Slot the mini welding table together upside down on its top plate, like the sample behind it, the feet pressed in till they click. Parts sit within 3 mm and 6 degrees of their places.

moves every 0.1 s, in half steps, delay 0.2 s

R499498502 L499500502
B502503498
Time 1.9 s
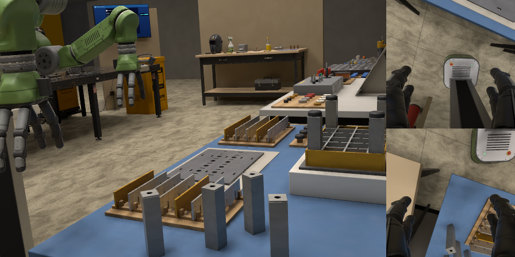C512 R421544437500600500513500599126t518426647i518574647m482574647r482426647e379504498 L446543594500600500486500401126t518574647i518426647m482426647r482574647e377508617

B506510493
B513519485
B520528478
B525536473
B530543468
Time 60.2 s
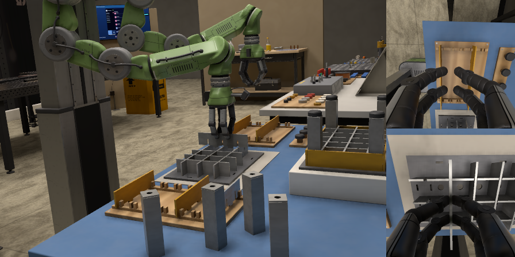C512 R518572566499600498455498410000t519494645i518507646m482506646r482494645e440512567 L557545665500600500589500454010t519513647i518487646m482488646r482513647e483505657

R496510498
R496510498
R497508499
R498508501
R497508499
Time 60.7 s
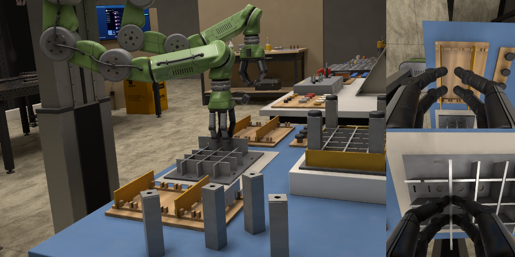C512 R517575566499600498455497411000t519494645i518507646m482506646r482494645e441513567 L557545665500600500589500454010t519513647i518487646m482488646r482513647e483505657

R497510499
R497510499
R497508499
R497508499
R497510499
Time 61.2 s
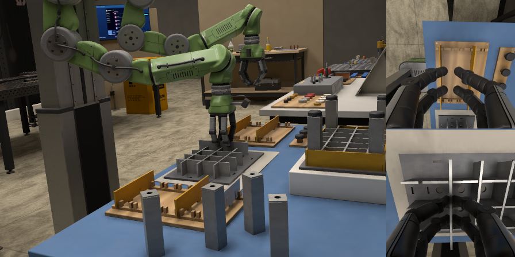C512 R518578566499600497455497411000t519494645i518507646m482507646r482494645e441514567 L557545665500600500589500454010t519513647i518487646m482488646r482513647e483505657

R497510499
R497508499
R497508499
R497510499
R497512499
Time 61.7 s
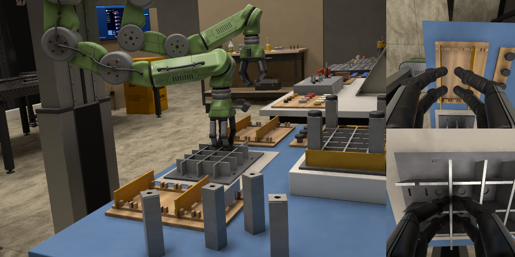C512 R518581566499600498455497411000t519494645i518507646m482507646r482494645e441515567 L557545665500600500589500454010t519513647i518487646m482488646r482513647e483505657

R497512499
hold
Rt500529480i500456463
hold
hold
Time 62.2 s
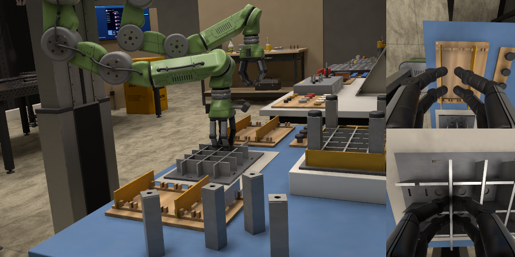C512 R518582566500600497455498411000t519494645i518507646m482507646r482494645e441516567 L556545665500600500589500454010t519513647i518487646m482488646r482513647e483505657

R497508499503500501500
R497502499
R497498499504500499500
R497494499
R497494499503500498500
R497498502
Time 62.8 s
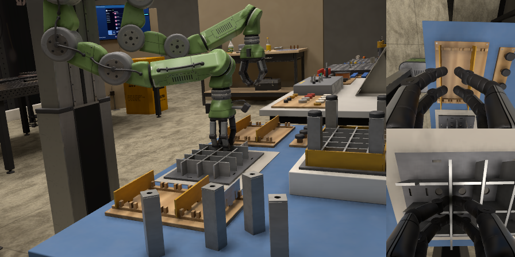C512 R518581566500600500455500411000t519494645i518507646m482506646r482494645e441516567 L557545665500600500589500454010t519513647i518487646m482488646r482513647e483505657

R497500502492500503500
R499500503484500508500
R499500503487500506500
hold
R496500498505500497500
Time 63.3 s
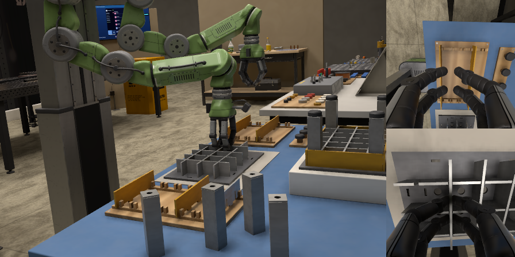C512 R518582566497600493455493411000t519494645i518507646m482507646r482494645e442515568 L556545665500600500589500454010t519513647i518487646m482488646r482513647e483505657

R496502498511500495500
R496504498509500496500
R497506499
R498506501500500500500
hold
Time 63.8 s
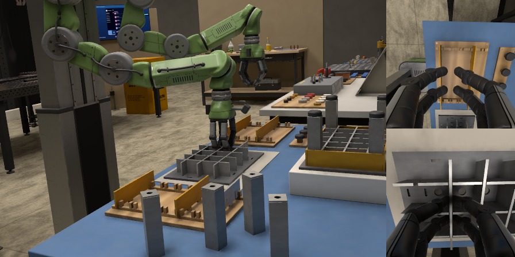C512 R517583566499600498455498411000t519494645i518507646m482506646r482494645e441516567 L556545665500600500589500454010t519513647i518487646m482488646r482513647e483505657

hold
R497500499t500526483i500459468m500460469r500538471
R497498499t500513494i500479489m500479489r500520490
R497496499t500499500i500499500m500499500r500501500
R497492499i500501500m500501500r500499500
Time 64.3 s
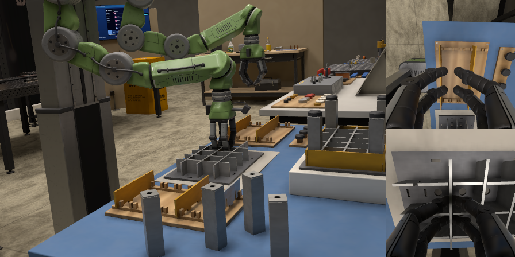C512 R517583566499600497455497411000t519494645i518507646m482507646r482494645e441516567 L556545665500600500589500454010t519513647i518487646m482488646r482513647e483505657

R496474498t500499500i500501500m500501500
R498454489500502500500t500499499i500501499m500501499r500499499
R495450460500512500500t500498499i500502499m500502499r500499499
R492458426500524500500t500497500i500503500m500504500r500497500
R491470398500538500500t500497501r500497501
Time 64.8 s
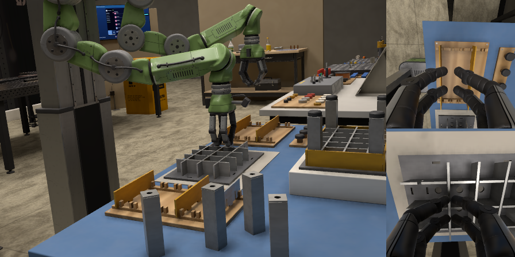C512 R517576564499600498454497411001t519491646i518509646m482509646r482491646e441514567 L557545665500600500589500454010t519513647i518487646m482488646r482513647e483505657

R490482380499548498500i500502501r500497501
R489490373499556498500t500498501
R490496375499562498500
R490498375499566498500i500501500
R489498373499566498500
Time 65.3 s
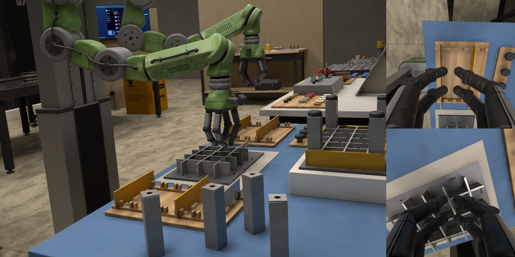C512 R515570535499600499421499438008t519488646i518512647m482512646r482488646e441512558 L557545665500600500589500454010t519513647i518487646m482488646r482513647e483505657

R489500373499566498500
R489500373499568498500
R489500373499566498500
R491500374499562498500
R491502377499556498500
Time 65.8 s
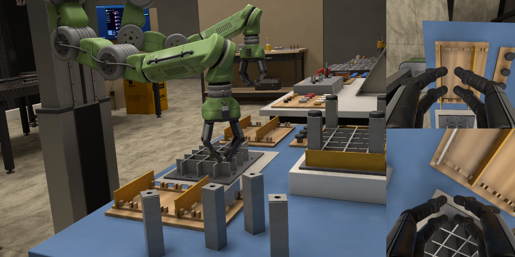C512 R513571500500600500400500497010t519487647i518513647m482512646r482488646e447510544 L556545665500600500589500454010t519513647i518487646m482488646r482513647e483505657

R490506382499550498500
R491514403499540498500
R493520428497526499500
R496526462497514499500
R500528488497506499500
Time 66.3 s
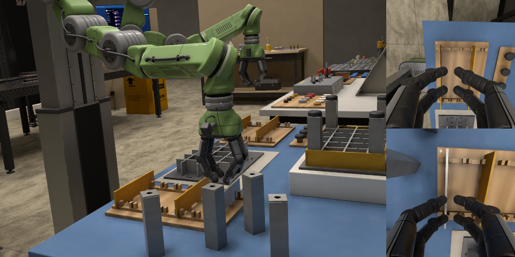C512 R510573470500600501409499542010t519487647i518513647m482512646r482488646e454502524 L556545664500600500589500454010t519513647i518487646m482488646r482513647e483505658

R501526502
R501518504499500498500
hold
hold
hold
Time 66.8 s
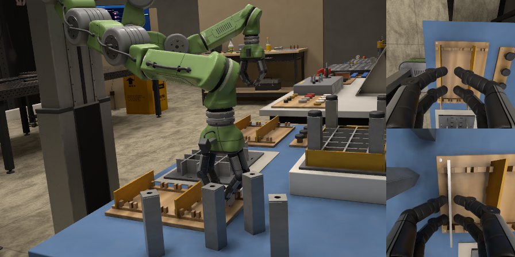C512 R510580466500600500411499546010t519487647i518513647m482512646r482488646e456499519 L556545665500600500589500454010t519513647i518487646m482488646r482513647e483505657

R497500502
hold
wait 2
R498498504
hold
hold
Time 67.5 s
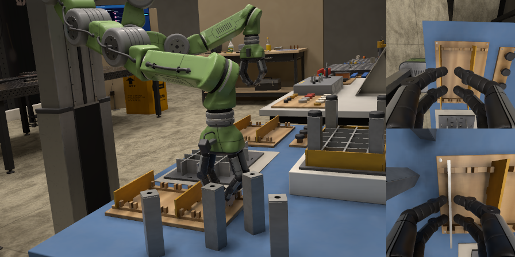C512 R510580466500600500411500546010t519487647i518513647m482512646r482488646e456500519 L556545665500600500589500454010t519513647i518487646m482488646r482513647e483505657

hold
Rt500505500i500495500m500496500r500504500
hold
Rt500505500i500495500m500496500r500505500
Rt500505500i500494500m500495500r500505500
Rt499500500i500499500m500500501r500505500
R497500502t500512493i500481490m500482491r500517491
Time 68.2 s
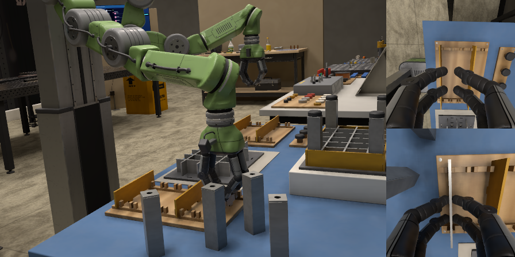C512 R510580466500600500411500546002t519491647i518509647m482509647r482491647e456500519 L556545665500600500589500454010t519513647i518487646m482488646r482513647e483505657

Rt500524485i500465476m500466477r500533477
Rt500533476i500455462m500456463r500543463
R498494501t500531478i500456464m500457465r500542465
R497490502r500541466
R497474502t500530479r500541467
R498452504
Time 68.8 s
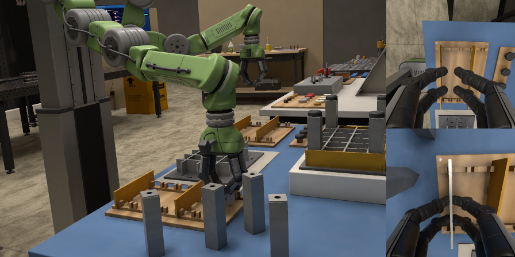C512 R510580466500600500411500546000t518494645i518507646m482507646r482494645e456500519 L556545664500600500589500454010t519513647i518487646m482488646r482513647e483505657

R500436522500498500500
R502432551500492500500
R507444584500480500500
R511462608501466502500
R514478623501456502500
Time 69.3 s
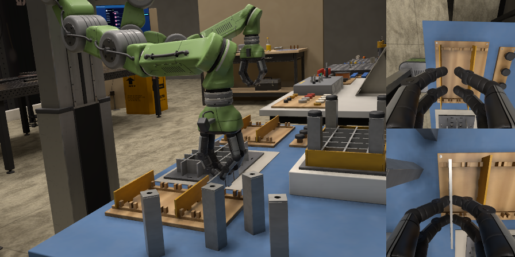C512 R511568471501600500410501544000t518494645i518507646m482507646r482494645e453502525 L556545664500600500589500454010t519513647i518487646m482488646r482513647e483505657

R514488627501450502500
R513496628501446502500
R511498627503442501500
R511498627503438501500
R511500627501438502500
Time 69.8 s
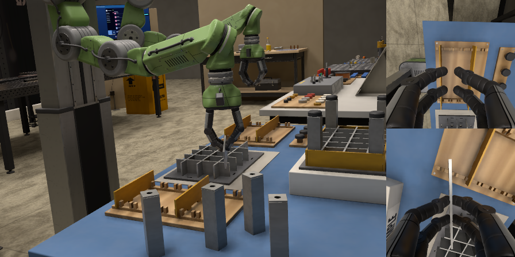C512 R514563503501600499400501504000t518494645i518507646m482507646r482494645e448508543 L556545665500600500589500454010t519513647i518487646m482488646r482513647e483505657

R511500627501438502500
R514498627503438501500
R513498625503440501500
R510500625503442501500
R512502624502446499500
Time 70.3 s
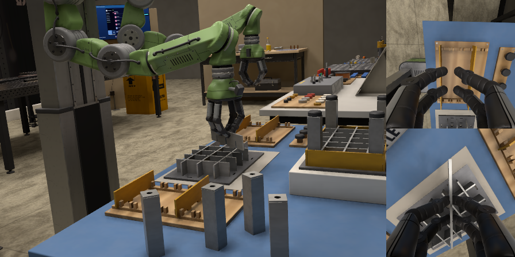C512 R518563537500600499414500449000t518494645i518507646m482507646r482494645e444510557 L556545665500600500589500454010t519513647i518487646m482488646r482513647e483505657

R511506622502452499500
R509512609502460499500
R507520587502470499500
R504526557503482501500
R499534524503492501500
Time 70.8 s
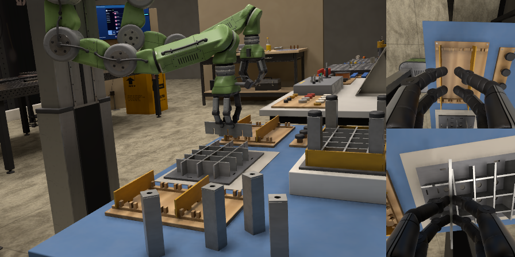C512 R522565570500600499447499415000t518494645i518507646m482507646r482494645e445510568 L556545665500600500589500454010t519513647i518487646m482488646r482513647e483505657

R499528506502498499500
R496512498
hold
hold
R497498499
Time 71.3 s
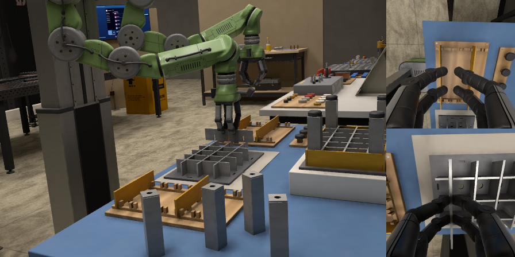C512 R523572578500600500454500411000t518494645i518507646m482507646r482494645e446512571 L557545665500600500589500454010t519513647i518487646m482488646r482513647e483505657

hold
R499498498
R499498496
hold
R496498498t500529480
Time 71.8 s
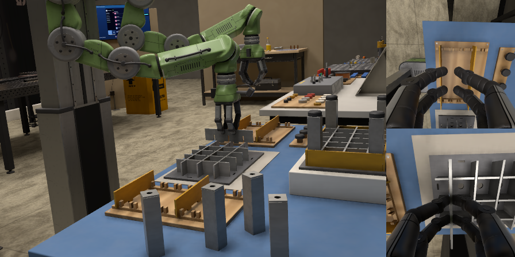C512 R523572578500600500454500411000t518494645i518507646m482507646r482494645e446512571 L557545665500600500589500454010t519513647i518487646m482488646r482513647e483505657

hold
hold
hold
R497500499497498502500
R498502501494498502500
R498504501496500501500
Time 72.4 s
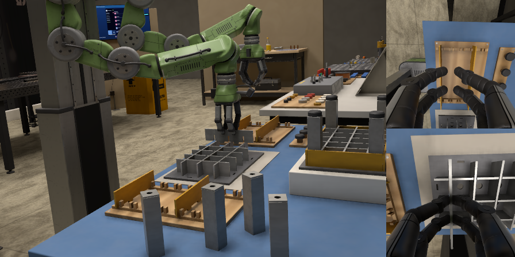C512 R523572577500600500454500411000t518494645i518507646m482507646r482494645e446512570 L556545665500600500589500454010t519513647i518487646m482488646r482513647e483505657

R497506499
R497508499
R497508499
R497508499
R497510499
